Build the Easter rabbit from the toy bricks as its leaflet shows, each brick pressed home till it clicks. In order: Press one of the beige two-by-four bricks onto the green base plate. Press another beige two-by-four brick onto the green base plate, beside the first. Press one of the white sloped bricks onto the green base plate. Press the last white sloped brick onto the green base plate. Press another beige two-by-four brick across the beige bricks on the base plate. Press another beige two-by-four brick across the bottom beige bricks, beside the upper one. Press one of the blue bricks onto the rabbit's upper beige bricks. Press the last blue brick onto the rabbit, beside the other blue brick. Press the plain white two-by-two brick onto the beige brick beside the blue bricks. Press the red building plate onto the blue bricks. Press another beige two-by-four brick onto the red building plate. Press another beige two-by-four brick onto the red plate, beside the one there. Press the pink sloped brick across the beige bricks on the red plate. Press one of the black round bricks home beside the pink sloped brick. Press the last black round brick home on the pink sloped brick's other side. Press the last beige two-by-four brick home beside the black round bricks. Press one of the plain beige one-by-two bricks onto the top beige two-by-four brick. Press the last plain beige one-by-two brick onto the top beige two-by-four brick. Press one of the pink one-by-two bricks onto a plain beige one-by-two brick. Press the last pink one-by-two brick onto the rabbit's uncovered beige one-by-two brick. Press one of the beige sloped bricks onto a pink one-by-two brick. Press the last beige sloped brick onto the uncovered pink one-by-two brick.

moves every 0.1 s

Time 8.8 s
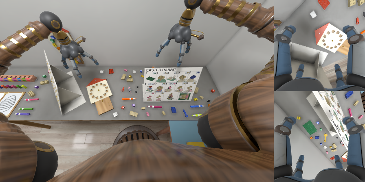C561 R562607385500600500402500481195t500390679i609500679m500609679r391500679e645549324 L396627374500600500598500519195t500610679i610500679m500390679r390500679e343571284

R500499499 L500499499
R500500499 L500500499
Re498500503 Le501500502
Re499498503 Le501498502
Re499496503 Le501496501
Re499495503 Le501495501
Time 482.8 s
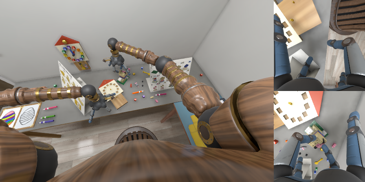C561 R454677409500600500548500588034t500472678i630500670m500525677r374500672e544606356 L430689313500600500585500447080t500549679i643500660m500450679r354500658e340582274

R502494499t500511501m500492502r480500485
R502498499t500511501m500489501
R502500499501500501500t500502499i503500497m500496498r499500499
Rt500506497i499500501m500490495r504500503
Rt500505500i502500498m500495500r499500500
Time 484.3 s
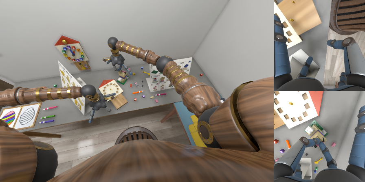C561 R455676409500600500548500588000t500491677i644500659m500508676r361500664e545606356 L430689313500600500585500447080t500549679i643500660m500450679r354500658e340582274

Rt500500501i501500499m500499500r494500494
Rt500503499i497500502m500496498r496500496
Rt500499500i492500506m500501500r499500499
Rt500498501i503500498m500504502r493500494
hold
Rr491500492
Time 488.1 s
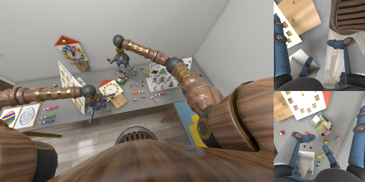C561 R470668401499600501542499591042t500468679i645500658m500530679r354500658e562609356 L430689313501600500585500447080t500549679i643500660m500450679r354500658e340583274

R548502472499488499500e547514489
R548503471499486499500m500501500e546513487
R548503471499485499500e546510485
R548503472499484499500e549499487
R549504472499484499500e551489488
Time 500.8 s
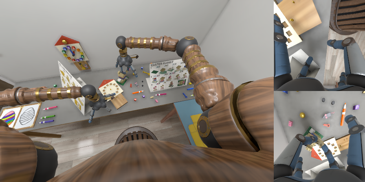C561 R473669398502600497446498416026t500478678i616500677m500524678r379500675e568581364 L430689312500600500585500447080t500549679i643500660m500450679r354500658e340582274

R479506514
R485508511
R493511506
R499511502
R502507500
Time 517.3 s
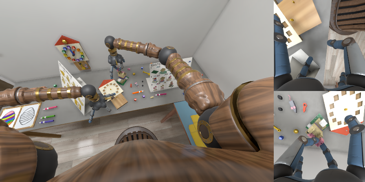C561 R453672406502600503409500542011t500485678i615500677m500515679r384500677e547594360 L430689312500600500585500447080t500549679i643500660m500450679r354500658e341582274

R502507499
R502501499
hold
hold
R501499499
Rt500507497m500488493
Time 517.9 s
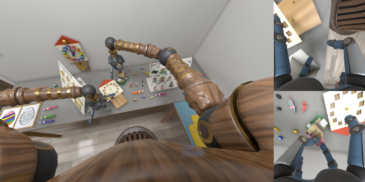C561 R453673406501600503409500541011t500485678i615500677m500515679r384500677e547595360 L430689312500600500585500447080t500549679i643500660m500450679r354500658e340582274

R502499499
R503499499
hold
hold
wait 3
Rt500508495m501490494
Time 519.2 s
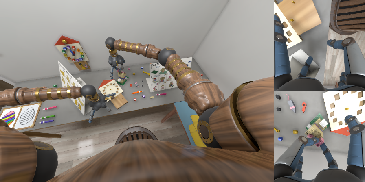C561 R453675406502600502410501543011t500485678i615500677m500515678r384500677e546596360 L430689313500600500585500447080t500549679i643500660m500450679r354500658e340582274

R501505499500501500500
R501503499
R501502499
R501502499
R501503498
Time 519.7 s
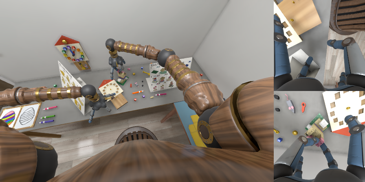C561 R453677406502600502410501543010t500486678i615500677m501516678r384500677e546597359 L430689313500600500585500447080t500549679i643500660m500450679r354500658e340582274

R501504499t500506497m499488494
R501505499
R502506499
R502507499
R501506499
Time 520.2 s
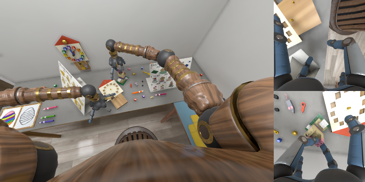C561 R453678407502600502410501543010t500485678i615500677m500515678r384500677e545598359 L430689313500600500585500447080t500549679i643500660m500450679r354500658e340582275

R501506499
hold
hold
hold
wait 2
R501502499
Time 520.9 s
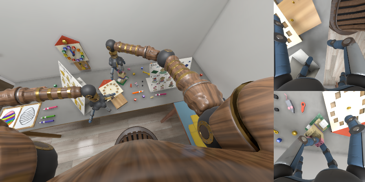C561 R453678407502600502410501543010t500485678i615500677m500515678r384500677e545598359 L430689313500600500585500447080t500549679i643500660m500450679r354500658e340583275

R501499499t500505497m500492496
Rt500502499m500497499
Rt500500499m500501500
R502500498t500499500
Rt500499500m500502500
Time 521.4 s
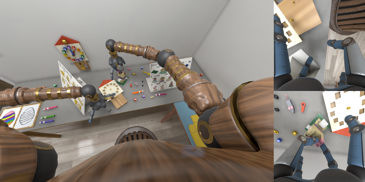C561 R453678406502600502410501543014t500483678i615500677m499516678r384500677e546598359 L430689313500600500585500447080t500549679i643500660m500450679r354500658e340582274

Rt500498500m500502500
R501499499t500496500i504500498m500504500r496500498
hold
Ri512500494r488500494
Rt500499500i515500492m500502500r481500490
R501498499i520500488r481500488
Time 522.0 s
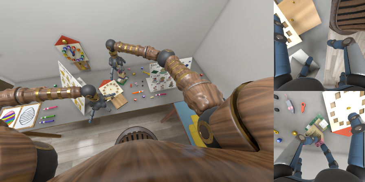C561 R453678406502600502410501543022t500479678i626500671m499520678r371500670e546598359 L430689313500600500585500447080t500549679i643500660m500450679r354500658e340582274

R501492499t500499501i513500491m501501501r485500489e497493502
R502485500t500499500i514500490m501501500r491500492
R505478503500501500500t500503499i507500495m500496498r493500494
R508476508500504500500t500501500i505500496m500499500r495500496
R511481514501509501500t500500501i501500499m500501501r495500496
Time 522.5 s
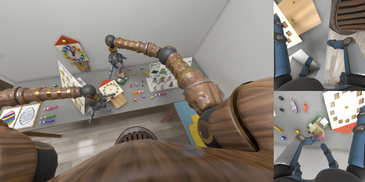C561 R454669408502600502411501546020t500480678i644500659m500520677r359500662e547593361 L430689313500600500585500447080t500549679i643500660m500450679r354500658e340582274

R515490518501514501500i502500498r495500496
R515496519501517501500i503500497
R514499518502517502500r498500498
R514503516502517502500e504500500
R514506515502517501500i504500496
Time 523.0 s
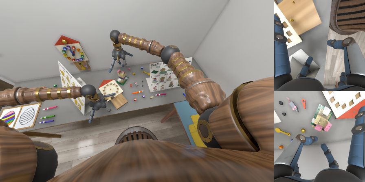C561 R461667418500600504427498568023t500479679i643500660m500521679r355500658e551592361 L430689312500600500585500447080t500549679i643500660m500450679r354500658e340582274

R513509515502517501500
R512512514501517502500
R512513513501517502500
R511514512502517502500
R510516512502517502500
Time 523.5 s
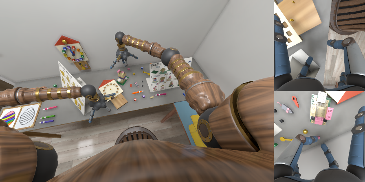C561 R467675427499600506457494590023t500479679i643500660m500521679r354500658e552597360 L430689312500600500585500447080t500549679i643500660m500450679r354500658e340582274

R509517510502517502500
R509517510502517502500e496507497
R509517510502516502500e495506498
R509517509501516503500e494508497
R509518508501517503500e495509496
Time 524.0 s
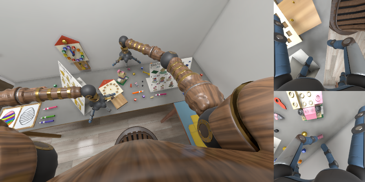C561 R472685434498600508489491599023t500479679i643500660m500521679r354500658e551601358 L430689312500600500585500447080t500549679i643500660m500450679r354500658e340582274

R508518509502517502500
R508519508501516502500
R507519508501512502500
R507519507501508502500
R505517503501504501500
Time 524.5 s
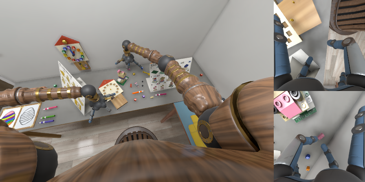C561 R475695439497599510514490599023t500479679i643500660m500521679r354500658e548606356 L430689312500600500585500447080t500549679i643500660m500450679r354500658e340582274

R503514500
R501507499
hold
hold
hold
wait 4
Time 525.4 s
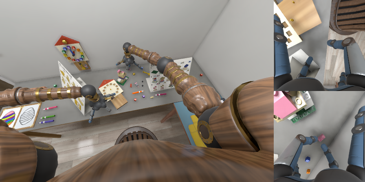C561 R475700439497599511516490598023t500479679i643500660m500521679r354500658e546608355 L430689312500600500585500447080t500549679i643500660m500450679r354500658e340582274

R499502505500501500500
R497507510
R497512507501501500500
R500516502501501500500
R502515499
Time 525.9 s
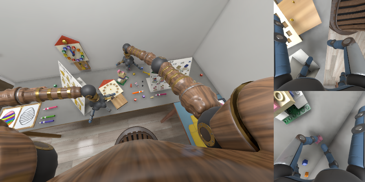C561 R474706443497599511518490598023t500479679i643500660m500521679r354500658e536607354 L430689312500600500585500447080t500549679i643500660m500450679r354500658e341582274

R502510498
R502505498
hold
hold
Rt500504500i503500497m500497500
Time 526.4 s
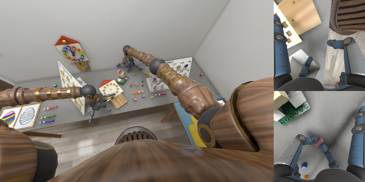C561 R474709443497599511518490598023t500479679i643500660m500521679r354500658e534608353 L430689312500600500585500447080t500549679i643500660m500450679r354500658e340582274

Rt500506500m500495500
Rt500506500m500495500
Rt500506500i503500497m500495500
Rt500501499m500499499
Rt500504497i503500498m500494496r501500501
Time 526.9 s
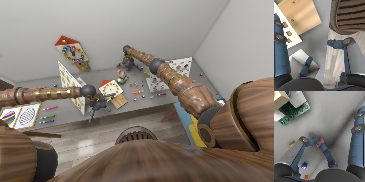C561 R474709443497599511518490598013t500485680i642500661m500518679r354500658e534608353 L430689312500600500585500447080t500549679i643500660m500450679r354500658e340583274

Rt500507496i499500500m500490494r506500505
Rt500509495i495500504m500488493r507500506
Ri492500506m500489494r508500506
Ri492500506r508500506
Ri492500506r508500506
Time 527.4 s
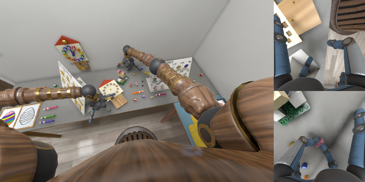C561 R474709443497599511518490598011t500486679i635500667m500516678r365500666e534608353 L430689312500600500585500447080t500549679i643500660m500450679r354500658e340582274

Ri492500505r508500505
Ri492500505r508500505
Ri492500505r508500505
Ri492500505r508500505
Ri493500504r508500504
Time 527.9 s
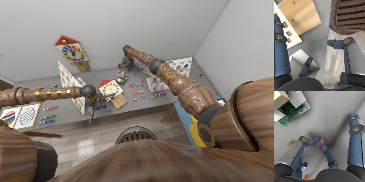C561 R474709443497599511518490598011t500486679i623500674m500516678r377500674e534608353 L430689312500600500585500447080t500549679i643500660m500450679r354500658e340582274

hold
Rr504500502
Ri498500500r504500502
hold
Ri498500501
R501498497i498500501
hold
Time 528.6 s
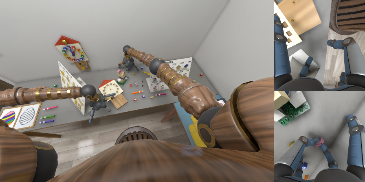C561 R474709443497599511518490598011t500486679i617500676m500516678r384500677e534608353 L430689312500600500585500447080t500549679i643500660m500450679r354500658e340582274

R502498497
hold
hold
hold
hold
R502497498
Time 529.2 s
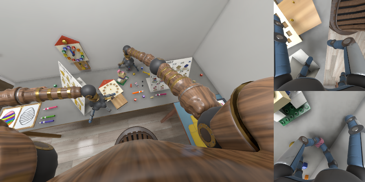C561 R474709443497599511518490598011t500486679i616500677m500516678r384500677e535608353 L430689312500600500585500447080t500549679i643500660m500450679r354500658e340582274

R502491498
R502483497
R501475495500499500500e513491506
R499470492499496500500
R499469490499490500500
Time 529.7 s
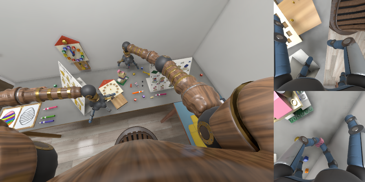C561 R474699441497599511515489598011t500486679i616500677m500516678r384500677e543606356 L430689312500600500585500447080t500549679i643500660m500450679r354500658e340583274

R498471486498485499500
R498474486498483499500
R498476486498482500500
R498477485498482500500
R498477486498482499500e505489504
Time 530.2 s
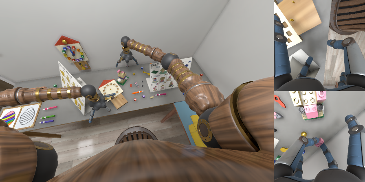C561 R472684433495600507480492598011t500486679i616500677m500516678r384500677e553603358 L430689312500600500585500447080t500549679i643500660m500450679r354500658e340582274

R497478485498482499500e503489504
R497478485498483500500e504491503
R497478484499483500500e505492503
R497479483499482500500e505493502
R497481481498482500500e504495501
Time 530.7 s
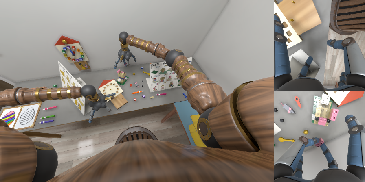C561 R470674425494600504450493587011t500486679i616500677m500516678r384500677e559598360 L430689312500600500585500447080t500549679i643500660m500450679r354500658e340582274

R496482480498483501500e503494502
R496484479498483501500e503494502
R496486479499482500500
R496490477499482500500
R495492475499483501500
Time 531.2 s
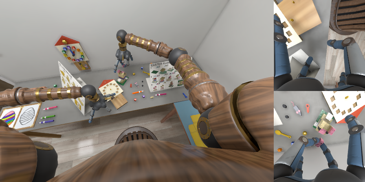C561 R467665412492600500422494562011t500486679i616500677m500516678r384500677e563596360 L430689312500600500585500447080t500549679i643500660m500450679r354500658e340583274

R494495474499483502500
R494498474499484501500
R496503477499489500500e500503499
R497508481499495500500e499504499
R498511489499498501500
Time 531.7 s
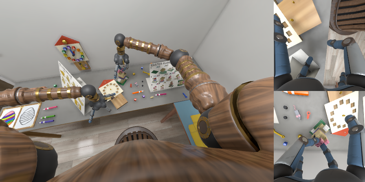C561 R464666401492600497411494545011t500486679i616500677m500516678r384500677e566598360 L430689313500600500585500447080t500549679i643500660m500450679r354500658e340582274

R500511496
R502507500
hold
R501499499
hold
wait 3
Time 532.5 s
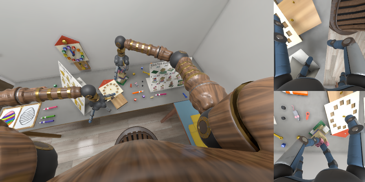C561 R464670400491600497411493544011t500486679i616500677m500516678r384500677e566600359 L430689313500600500585500447080t500549679i643500660m500450679r354500658e340582274

R501500500
hold
hold
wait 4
R501503499501501499500
R501507499
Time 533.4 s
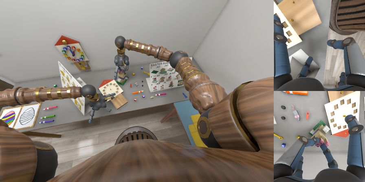C561 R464671400492600497411494545011t500486679i616500677m500516678r384500677e565600359 L430689313500600500585500447080t500549679i643500660m500450679r354500658e340582274

R501509499501501499500
R501509499
R501508499501500499500
R502506500
R502503500
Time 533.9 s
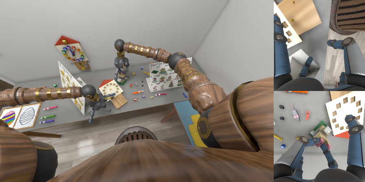C561 R464676401493600499411495545011t500486679i616500677m500516678r384500677e564602358 L430689313500600500585500447080t500549679i643500660m500450679r354500658e340582274

R501502499
R501502499
R501502499
R501502499
R501504499
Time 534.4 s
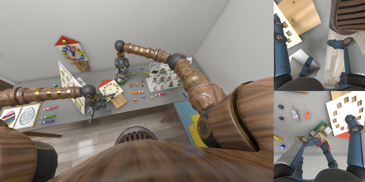C561 R464677401493600499411495545011t500486678i616500677m500516678r384500677e564603358 L430689313500600500585500447080t500549679i643500660m500450679r354500658e340582274

R501505499
R501505499m500490495
R501505499
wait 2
R501505499
hold
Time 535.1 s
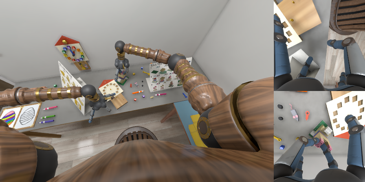C561 R464678401493600499411494545010t500487678i616500677m500516678r384500677e564604358 L430689313500600500585500447080t500549679i643500660m500450679r354500658e340583275

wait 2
R501501499
R501499499t500506497m500493497e498497501
Rt500502499m500497499e498497501
Rt500499500m500500499
Rm500501500
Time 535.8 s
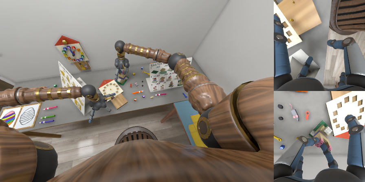C561 R464678401493600499411495545013t500485679i616500677m500518678r384500677e564603358 L430689313500600500585500447080t500549679i643500660m500450679r354500658e340583274

Rt500498500m500502500
Rt500498500m500502500
Rt500496500m500503500
Rt500498500
Rt500496500i512500494r488500493
Ri519500489r483500491
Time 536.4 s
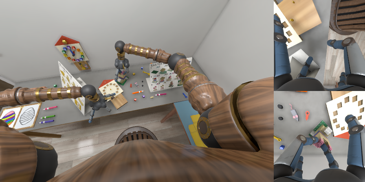C561 R464678401493600499411495545020t500481679i619500676m500521678r382500676e564603358 L430689313500600500585500447080t500549679i643500660m500450679r354500658e340583274

R501497499i523500486r480500488
R501491499i516500489r484500489
R502485498t500497500i511500491m500503500r487500490
R508480495500499500500r491500493
R514478490500497500500m500502501
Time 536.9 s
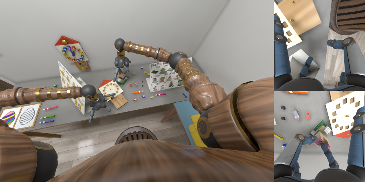C561 R465672400493600499411495545027t500477679i641500662m500523678r356500659e566601359 L430689312500600500585500447080t500549679i643500660m500450679r354500658e340583274

R521483485501492500500i503500497r498500498
R526491482501487500500e526496498
R525495482500484499500i503500497
R522497484500482499500i507500494r497500497
R520498485500482499500
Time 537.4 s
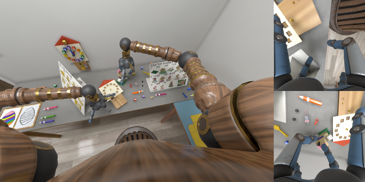C561 R477667391494600499402494521028t500476679i640500663m500524679r357500660e580599358 L430689313500600500585500447080t500549679i643500660m500450679r354500658e340583274

R519498486501483500500i508500493
R519499486501483500500i503500497
R520500485500482499500e518495497
R520500485500482499500
R520501485501483499500
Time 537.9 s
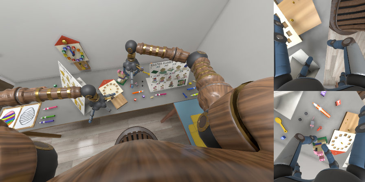C561 R488667384495600499401495487028t500476679i646500657m500524679r357500660e592597355 L430689313500600500585500447080t500549679i643500660m500450679r354500658e340582274

R520502486501483499500
R520503486500483499500
R520504486500483500500
R520505486500483500500
R519506486500483499500e516496494
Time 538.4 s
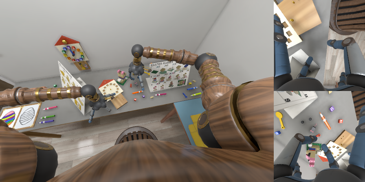C561 R499669377496600499411496454028t500476679i646500657m500524679r357500660e603597351 L430689313500600500585500447080t500549679i643500660m500450679r354500658e340582274

R519506486501483499500e515493495
R519507486501483499500
R519508486500483499500
R518508486500483499500
R518509487500483500500
